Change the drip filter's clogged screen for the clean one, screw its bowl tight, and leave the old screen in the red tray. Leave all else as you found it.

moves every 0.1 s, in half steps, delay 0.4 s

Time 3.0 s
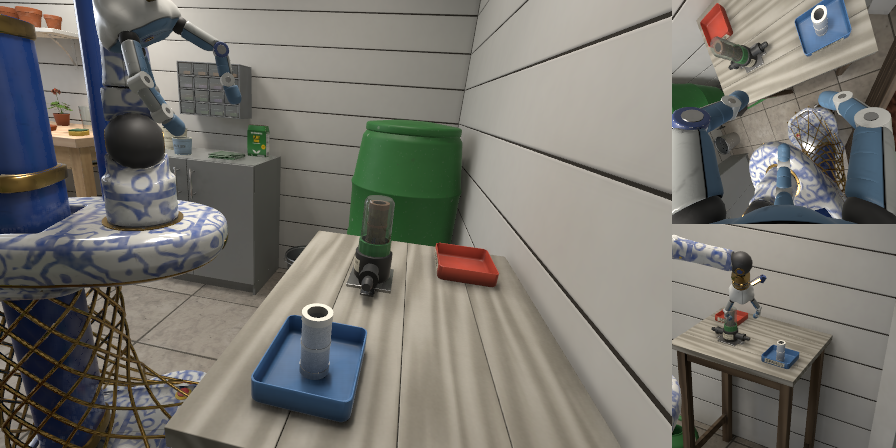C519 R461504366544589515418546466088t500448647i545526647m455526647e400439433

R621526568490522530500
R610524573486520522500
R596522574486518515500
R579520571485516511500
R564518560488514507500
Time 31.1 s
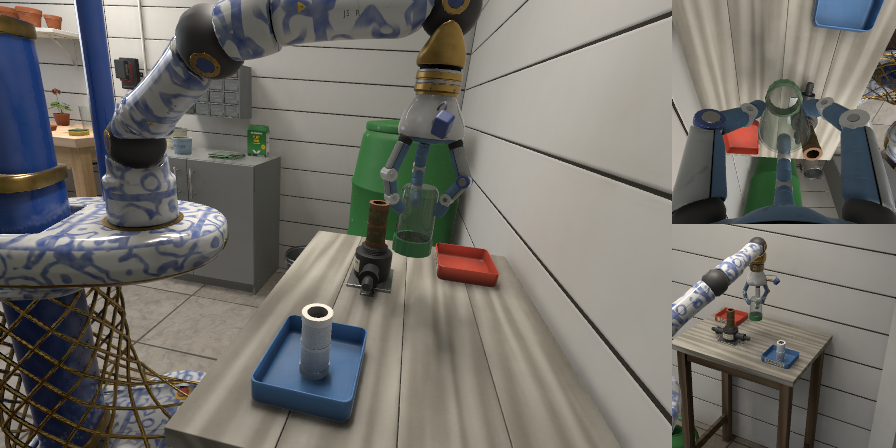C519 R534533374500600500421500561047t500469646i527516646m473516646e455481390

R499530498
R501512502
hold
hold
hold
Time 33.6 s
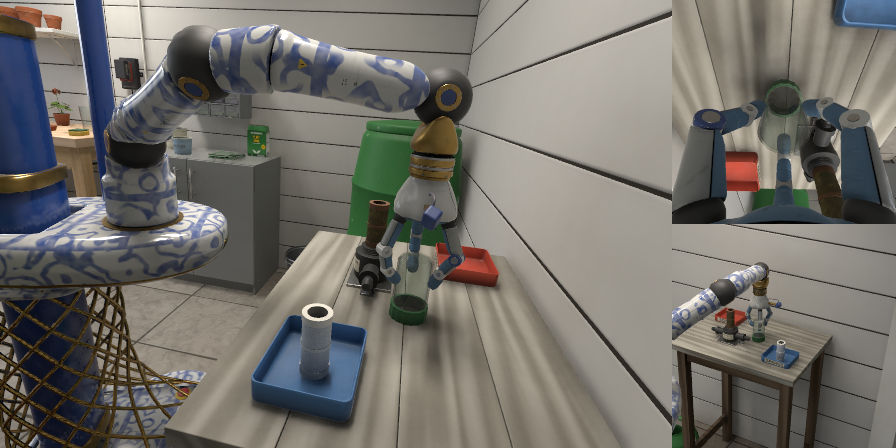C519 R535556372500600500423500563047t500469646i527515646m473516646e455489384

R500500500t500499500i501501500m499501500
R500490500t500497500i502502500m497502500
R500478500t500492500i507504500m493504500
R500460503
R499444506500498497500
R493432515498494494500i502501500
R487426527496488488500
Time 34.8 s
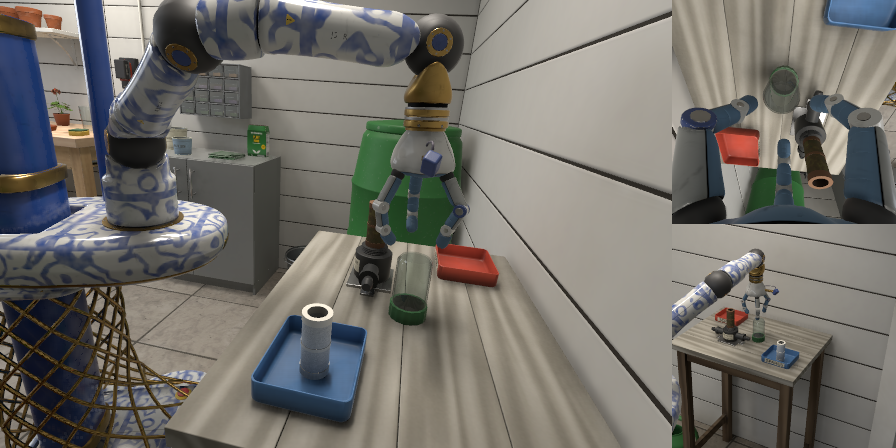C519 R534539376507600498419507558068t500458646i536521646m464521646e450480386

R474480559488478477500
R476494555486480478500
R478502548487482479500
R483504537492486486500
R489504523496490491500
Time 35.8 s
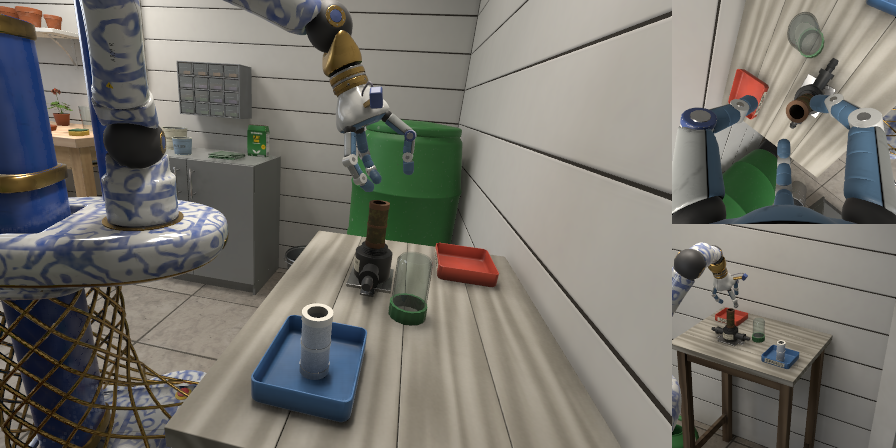C519 R523526401544589487414546525068t500458646i536521646m463521646e418452396

R500510500t500505499i494497499m506496499
R498524501t500502500i498499500m502499500
R498544501t500506499i492496499m508496499
R498560501t500499501i502501501m498501501
R500562500
R498556501
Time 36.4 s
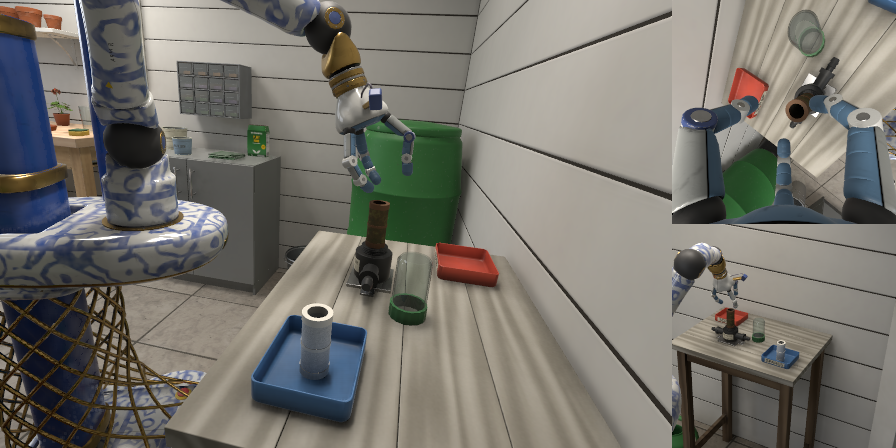C519 R523526401544589488414545525064t500460646i535520646m465520646e417452396

R498542501i502501500
R500524500e509508491
R500510500
R499502498
hold
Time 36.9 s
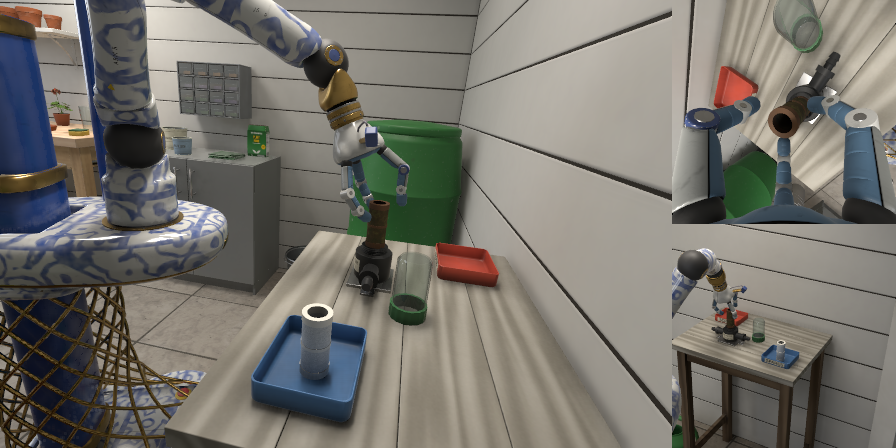C519 R523540401544589488414545525062t500461647i534519647m466519647e421454395

hold
Rt500503500i498499500m503498500
R500500500498498501500t500505500i496498500m505497500
Rt500505500
R500500500500500500500t500506500i496498500m505497500
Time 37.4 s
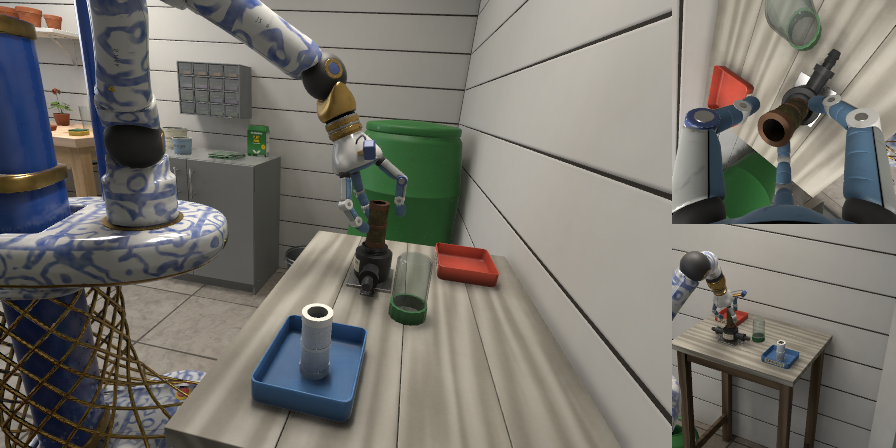C519 R523544401544589488414545525063t500461647i535520647m465520647e422455394

Rt500506500i496498500m505497500
Rt500506500i496498500m505497500
Rt500506500i496498500m505497500
Rt500505500i496498500m505497500
Rt500505500i496498500m505497500
Rt500500499i496498500m505497500
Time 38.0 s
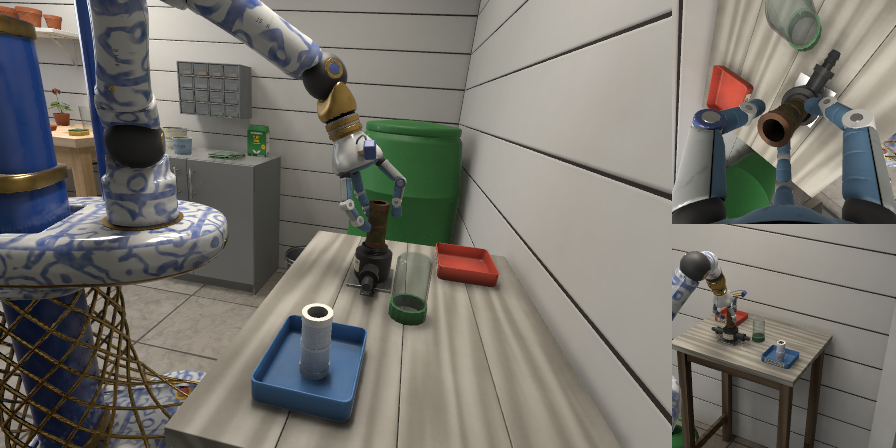C519 R523544401544589488414545524050t500468647i530517646m472516647e423455394

Ri496497500m503499499
Ri496497500m501500499
Ri499499500
Rt500509497i490495496m513493495
Rt500516494i482490490m522488489
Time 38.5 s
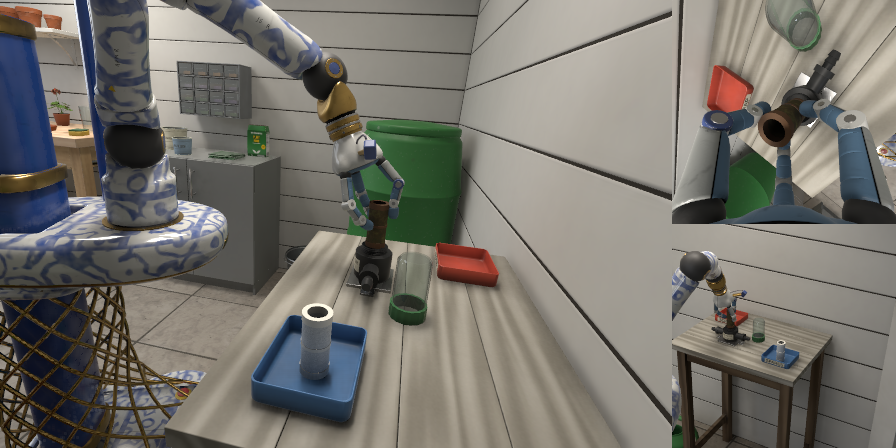C519 R523544401544589488414545524037t500474647i524514646m478512647e423455394

Ri483490491m520489490
Rt500515494i480489490m522488489
Rm522488488
R500498500
R500494500
R500490500
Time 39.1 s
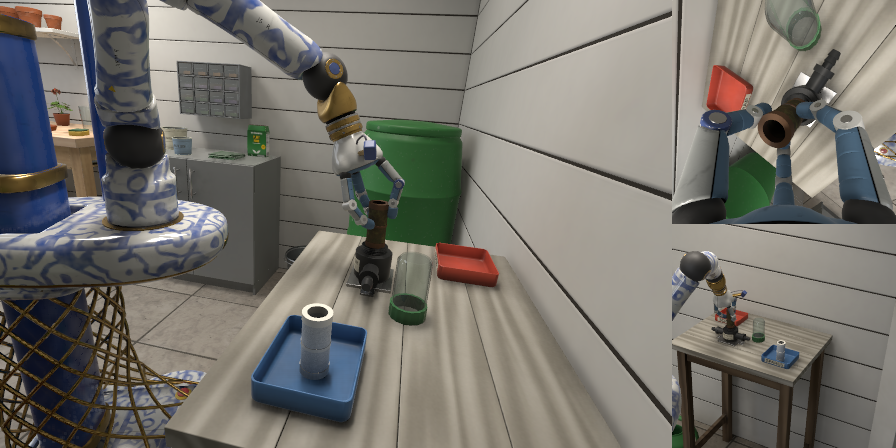C519 R523544401543589488414545524032t500476646i521512646m480511646e423455393

R500480500t500515494i478489489m523487487
R500468500t500516493i475486486m526484485
R504460502t500518491i472485483m528482482
R514450505500498500500t500519491i471484482m530481481
R534452510500496503500m530481480
R555468517501494504500m530483480
R580492526502494506500
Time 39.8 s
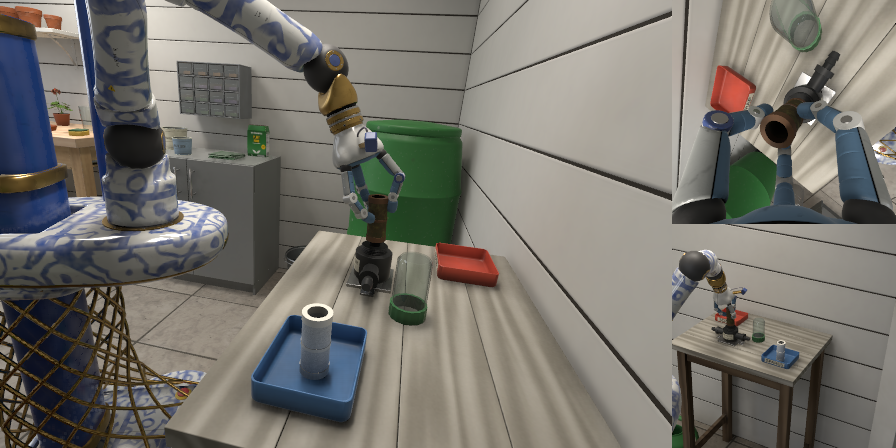C519 R523540401543589488414545524032t500478645i521513646m480513647e422455394

R596502529500492507500
R600508531500490507500t500516492i474487485m528484483
R597514531502490506500t500518491i472486483m530483481
R590526528501492504500
R584538528501492504500m531483480
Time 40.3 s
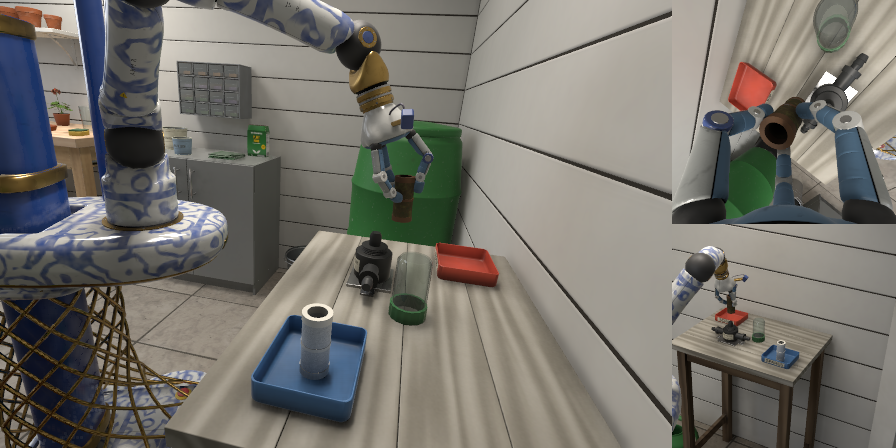C519 R537532405540591491411541521031t500478645i521512646m480512646e431459393

R578546525501492504500
R571550523500494503500
R560548518500496503500
R545542514500496500500i471487482
R528530507
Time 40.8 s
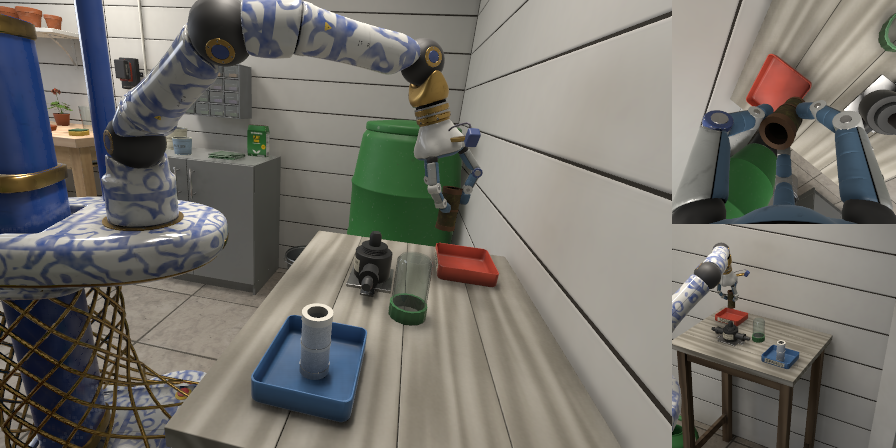C519 R560539413534594495407535514031t500478645i521512646m480512646e457476398

R514518502499498498500t500516493i473488485m528485483
Rt500511495i479491489m523488487
Rm524488487
R500500500
hold
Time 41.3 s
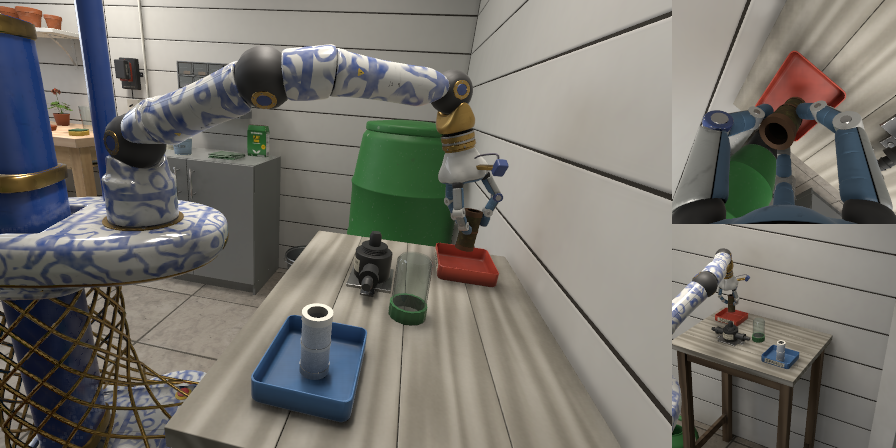C519 R572549417532595497406532511031t500478645i521513646m479512647e471490407

hold
R500506500502500496500e494502485
R500514500504500495500e492504479
R500530497504500495500e494508478
R500540500502500496500
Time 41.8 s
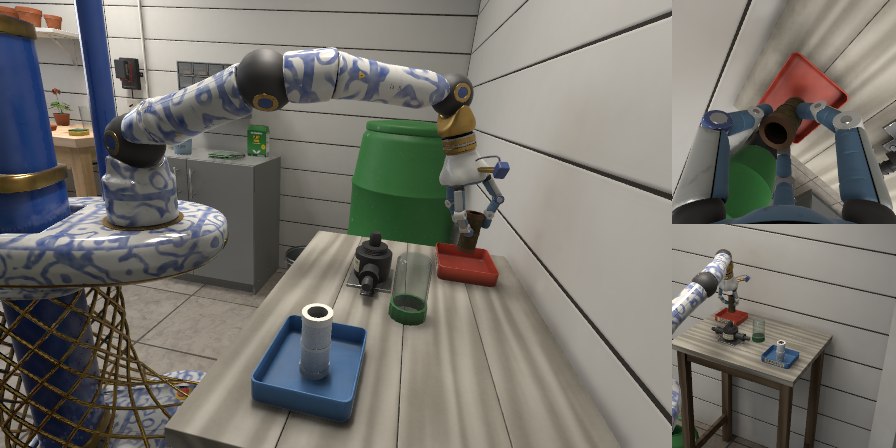C519 R573550417533595497406533510031t500477645i521513646m479511647e471491407

R500540500502500496500
R500532500
R500522500
R499512498i478492489m524489487
R499504498
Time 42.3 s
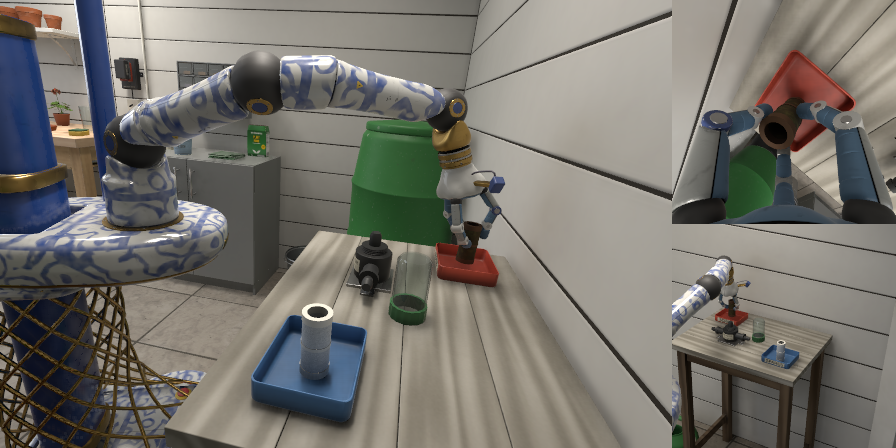C519 R573557417536593499407536511031t500477645i521513646m479511647e470493403

R500504500t500514494i476491487m527488485
Rt500517493i473489485m530487482
Rt500519492i471488483m532485480
R500500500
hold
hold
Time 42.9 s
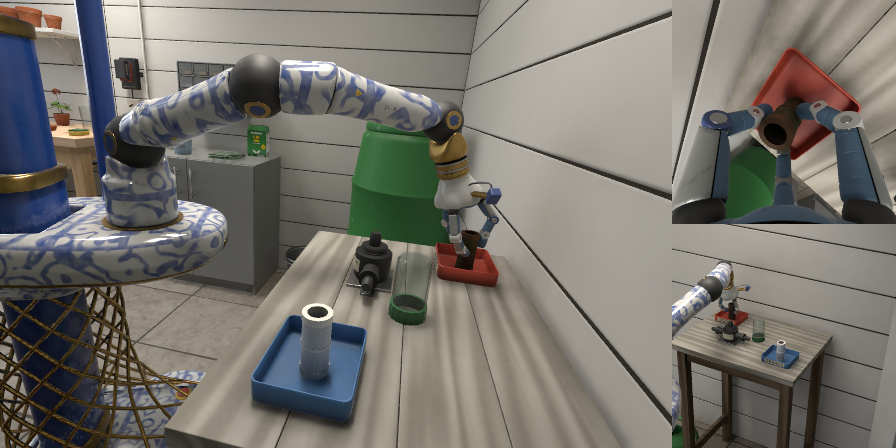C519 R573560417537593499408537511031t500478645i520512645m479511646e470494402

hold
R500500500
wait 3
Rt500517492i473487484m530486481
R500502500t500508497i486494494m516493493
R500504500t500499500i499500500m500500501
Ri501501500m499500500
Rt500499500i501501500m499501500
Rt500499500i501501500m499501500
Rt500497500i502502500m498502500
R500492500t500489500i509505500m491506499
R500480500t500486500i512507500m488508499
